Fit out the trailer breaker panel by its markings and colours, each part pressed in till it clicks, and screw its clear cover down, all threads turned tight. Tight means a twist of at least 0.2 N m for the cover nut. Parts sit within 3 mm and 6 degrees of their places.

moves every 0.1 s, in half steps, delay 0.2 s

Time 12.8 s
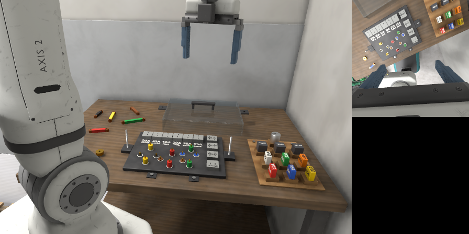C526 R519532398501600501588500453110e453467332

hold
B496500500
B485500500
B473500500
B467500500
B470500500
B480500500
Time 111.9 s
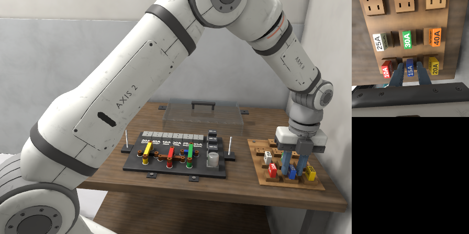C526 R579607387501600500599499489027e510497352

hold
hold
hold
hold
hold
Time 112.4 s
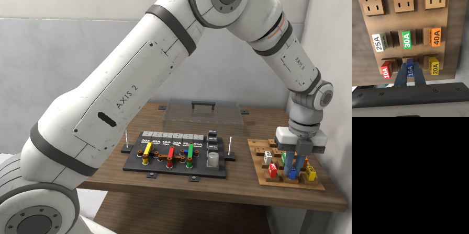C526 R580607387501600500599499488013e510497352

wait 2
R500480500
R497460502
R484446512
R467446527501500502500
R448448545
R432448557
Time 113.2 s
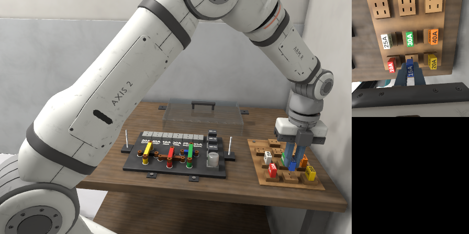C526 R578600388501600500599499488012e507494351

R422454565
R420462569
R418476570
R417484571500498500500
R415492572
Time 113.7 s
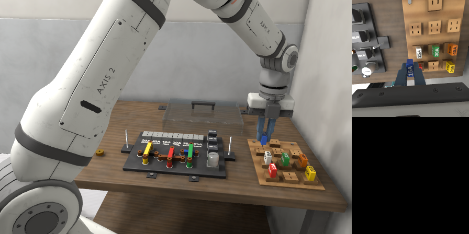C526 R560589404500600501599500488012e495486354

R415500572
R415510572
R417520571
R418530570
R422538565
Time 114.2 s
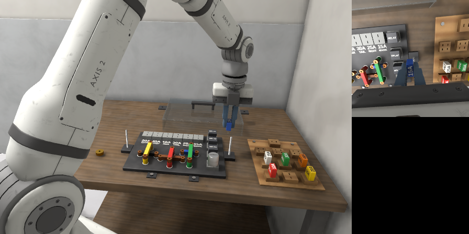C526 R538588422500600501599500488012e484484361

R432544557
R444546547
R463538532
R480528517
R493514504
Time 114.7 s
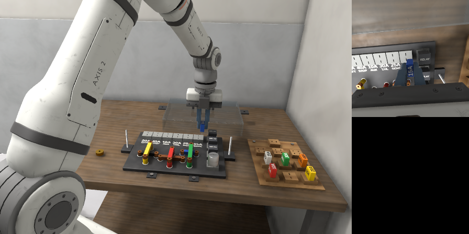C526 R521599436500600501599500489012e479487370

hold
hold
hold
R500502500
R500506500
R500508500
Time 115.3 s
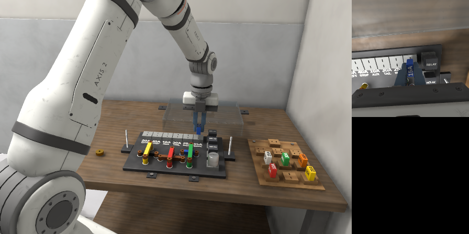C526 R520601437500600501599500489012e479488373

R500510500
R500512500
R500512500
R500512500
R500512500
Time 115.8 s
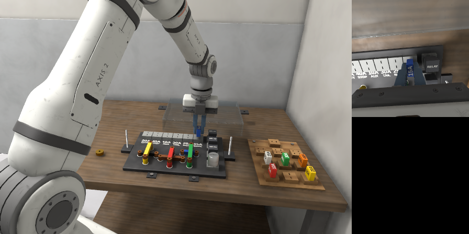C526 R520604437500600501599500489012e480489374

R500512500
R500512500
R500516500
R500520500
R500526500
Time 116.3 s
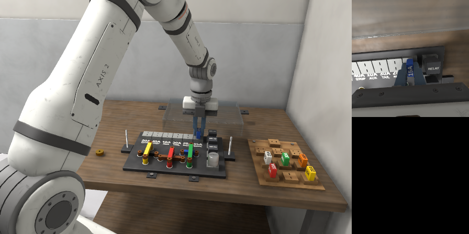C526 R520606437500600501599500489012e480490375

R500530500
R500534500
R500538500
R500544500
R502504503
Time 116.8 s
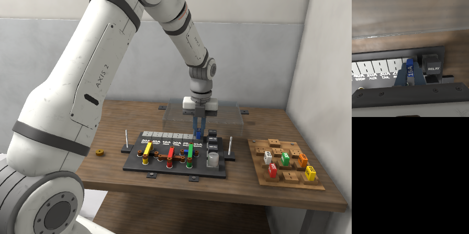C526 R520606437500600501599500489012e481491375

R501504502
hold
hold
hold
hold
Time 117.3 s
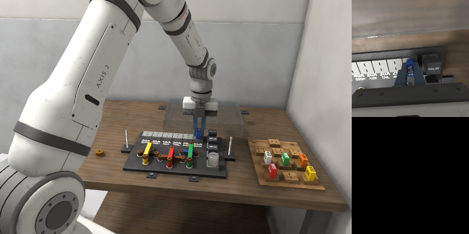C526 R520606437500600501599500489012e480491375

R500500500
hold
hold
hold
R500500500500500500510
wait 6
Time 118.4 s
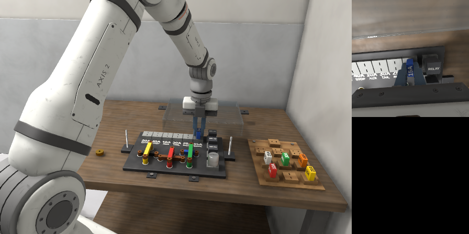C526 R520606437500600501599500489012e480490375

hold
R500498500
R500484500
R500464500
R506456494
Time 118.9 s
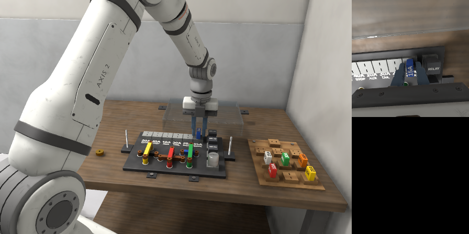C526 R520606438500600501599500489022e480490375

R514460489499500498505
R539468472
R567468456
R587472439
R595480434
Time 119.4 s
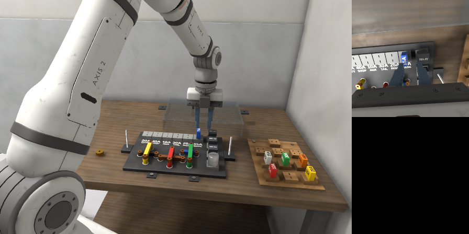C526 R525596434501600500599499489027e479487370

R596490431
R596498431
R596506431
R595514434
R589520438
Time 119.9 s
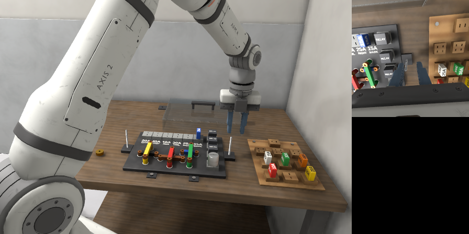C526 R549593417501600500599499489027e489487362

R579526446
R555528460
R535526477500502500500
R514516489
hold
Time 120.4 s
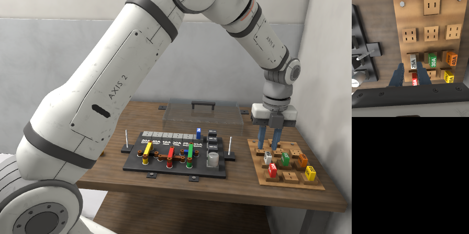C526 R568599404501600500599499488027e501492358

hold
hold
hold
R498510501
R498522501
R499532503
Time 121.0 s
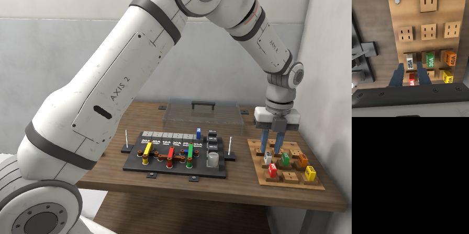C526 R569600403501600500599499488027e502493358

R500532500
R500524500
R500514500
R500506500
hold
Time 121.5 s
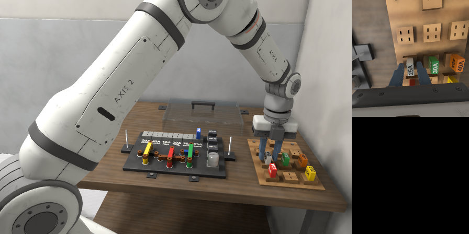C526 R569607403501600500599499488027e504496360

hold
R500498500500498500472
hold
hold
hold
hold
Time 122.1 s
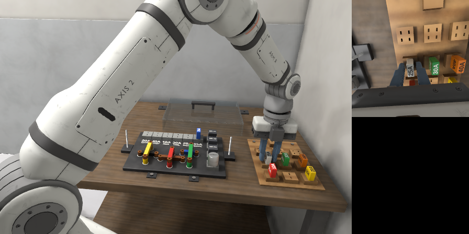C526 R569607403501600500599499489020e505496360

hold
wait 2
R500480500
R497460502501500502500
R481444511
R461444521
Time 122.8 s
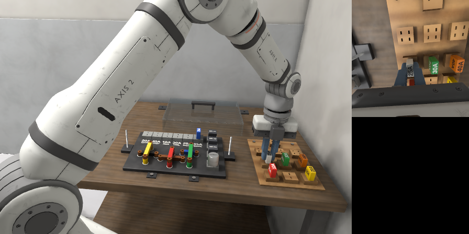C526 R569605404501600500599499489012e504496360

R438444537
R421446547
R410454556
R407466558
R404478557
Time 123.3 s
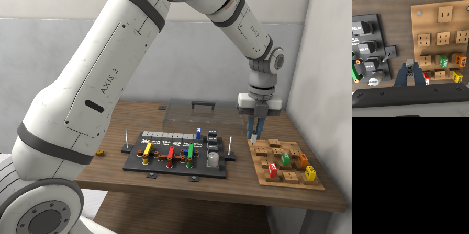C526 R555591411500600501599500489012e494488359

R402488559
R400502560
R403512560500500500500
R406528556
R409538554
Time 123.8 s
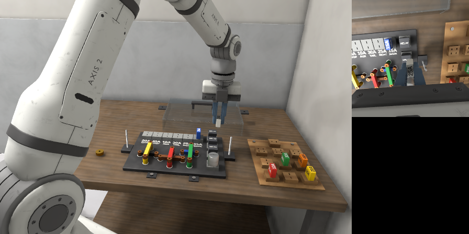C526 R533588425500600501599500489012e481483362

R423546546
R440548536
R466542521
R485532509
R498516501
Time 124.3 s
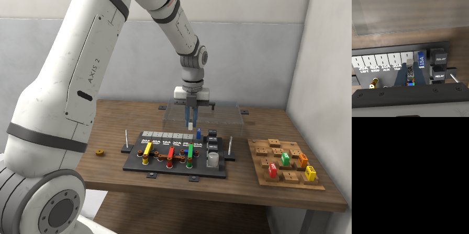C526 R512598438500600500599500489012e475485371

hold
hold
hold
R500502500
R500506500
R500510500
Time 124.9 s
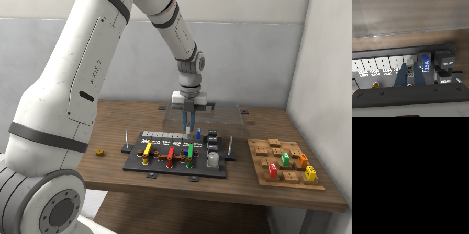C526 R511601438500600501599500488012e475487373

R500510500
R500510500
R500512500
R500512500
R500512500
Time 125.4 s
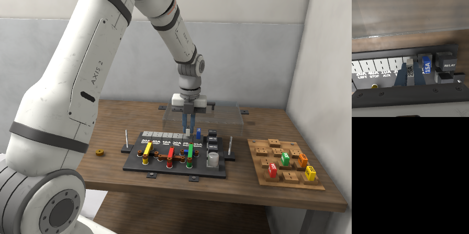C526 R511604439500600501599500488012e475488374

R500510500
R499512498
R499516498
R499522498
R500526500
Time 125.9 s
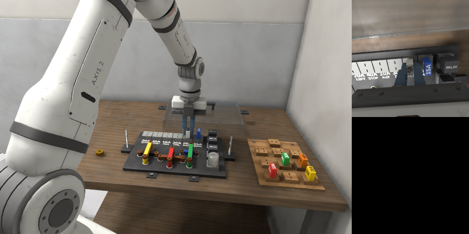C526 R511606439500600501599500488012e476488375

R500530500
R500534500
R500540500
R500544500
R502504503
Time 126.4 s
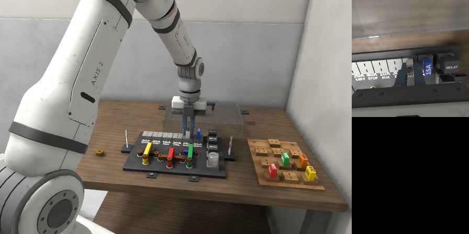C526 R511606439500600501599500488012e476489375

R501504502
hold
hold
hold
hold
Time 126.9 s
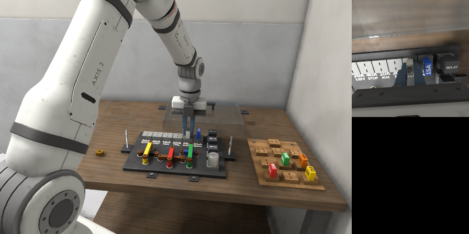C526 R511606439500600501599500488012e476489375

R500500500
hold
hold
hold
R500500500500500500510
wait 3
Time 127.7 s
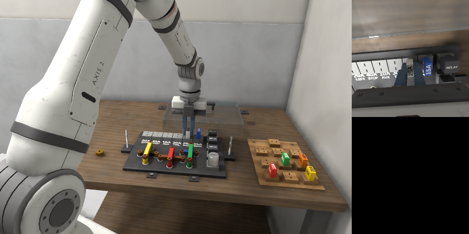C526 R511606439500600501599500488012e476489375

R500498500
R500482500
R502462499
R505456497
R512462493499500498500
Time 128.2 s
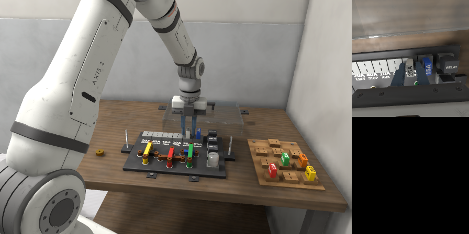C526 R511605439500600500599500488022e476488374

R537472480
R566472465499500498505
R588476452
R597482449
R599490448500500500500
